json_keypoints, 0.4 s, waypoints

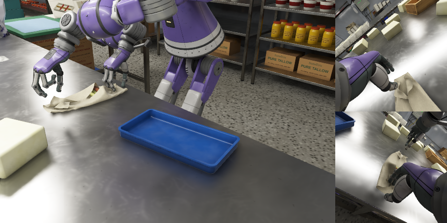R 324 12 16, 0 0 -100, 100 -1 0, 34, tips 15 22 124, 24 72 125, 6 71 125, -10 40 66. L 583 12 73, 0 0 -100, -100 2 0, 35, tips 15 -22 124, 23 -71 125, 6 -72 125, -10 -40 66. Base. Camera 944 931 466, -62 -64 -46, -72 69 0
{"right": {"points": [324.2, 12.1, 135.6, 296.9, 12.3, 15.7, 351.1, 11.7, 15.6], "thumb": [15.3, 22.4, 124.2], "index": [23.6, 71.8, 125.4], "middle": [6.1, 71.3, 125.1], "ring": [-10.1, 40.0, 65.8]}, "left": {"points": [582.7, 12.6, 193.1, 555.3, 12.6, 73.1, 609.9, 11.5, 73.1], "thumb": [15.0, -21.9, 124.2], "index": [23.2, -71.2, 125.4], "middle": [6.1, -71.7, 125.0], "ring": [-9.9, -40.0, 65.8]}, "base": [0.0, 0.0, 0.000]}

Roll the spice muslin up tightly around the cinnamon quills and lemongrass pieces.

{"right": {"points": [325.0, 11.7, 130.3, 298.6, 11.8, 10.4, 351.1, 11.4, 10.3], "thumb": [15.2, 24.5, 124.2], "index": [23.5, 69.3, 125.3], "middle": [6.1, 68.9, 125.0], "ring": [-10.1, 40.0, 65.9]}, "left": {"points": [582.7, 12.7, 193.0, 555.2, 12.6, 73.0, 610.1, 11.6, 73.0], "thumb": [15.0, -22.0, 124.2], "middle": [6.2, -72.5, 125.2], "ring": [-9.9, -40.0, 65.9]}}
